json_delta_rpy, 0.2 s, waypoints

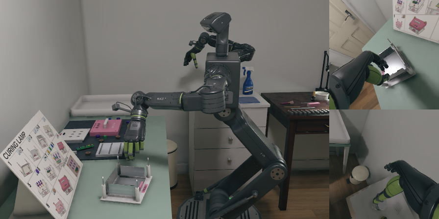R 220 -565 259, 2 -1 -100, 74 -67 2, 96, tips 15 -12 123, 21 106 124, 4 106 125, -13 107 122, -28 104 102. L 362 568 107, 1 1 -100, -3 -100 -1, 15, tips 15 -32 124, 24 -62 126, 6 -62 125, -10 -41 64, -22 -40 58. Base. Camera 52 1650 661, 15 -94 -31, -99 -15 -2

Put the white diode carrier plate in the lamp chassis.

{"right": {"position": {"x": 0.1, "y": 0.1, "z": 0.0}, "rotation": {"roll": 0.0, "pitch": 0.1, "yaw": 0.0}, "thumb": {"thumb_x": -0.1, "thumb_y": 0.1, "thumb_z": 0.0}, "index": {"index_x": 0.0, "index_y": -0.1, "index_z": 0.0}, "ring": {"ring_x": 0.0, "ring_y": -0.1, "ring_z": 0.0}}, "left": {"position": {"x": 0.1, "y": -0.9, "z": 15.4}, "rotation": {"roll": -0.5, "pitch": 0.5, "yaw": 0.0}, "thumb": {"thumb_x": 0.0, "thumb_y": -0.1, "thumb_z": 0.0}, "index": {"index_x": 0.0, "index_y": -0.6, "index_z": -0.4}, "middle": {"middle_x": 0.0, "middle_y": -0.5, "middle_z": 0.0}, "ring": {"ring_x": 0.0, "ring_y": 0.0, "ring_z": 0.8}, "little": {"little_x": 0.1, "little_y": -0.1, "little_z": 0.8}}, "base": {"forward": -0.1, "left": 0.0, "turn_left": 0.0}}
